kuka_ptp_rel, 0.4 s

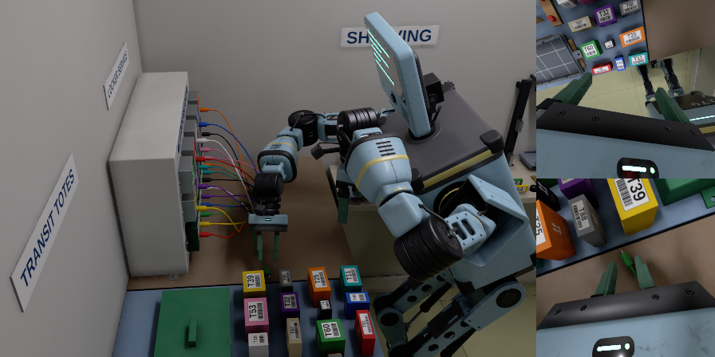R joints 113 20 -94 89 95 -49 -18, 541 54 51, 7 58 -81, 99 -12 0, 32. L joints 149 49 -76 117 126 -111 49, 356 214 334, 0 0 -100, -48 -88 0, 110. Torso joints 380. Base. Camera 626 1227 1056, -6 -84 -53, -100 8 -1

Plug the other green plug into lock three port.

R: PTP_REL {A1 -3.02, A2 -2.33, A3 -0.73, A4 -2.93, A5 -1.87, A6 1.74, A7 -0.71}
L: PTP_REL {A1 0.04, A2 -0.03, A3 0.01, A4 0.03, A5 0.04, A6 0.01, A7 0.07}
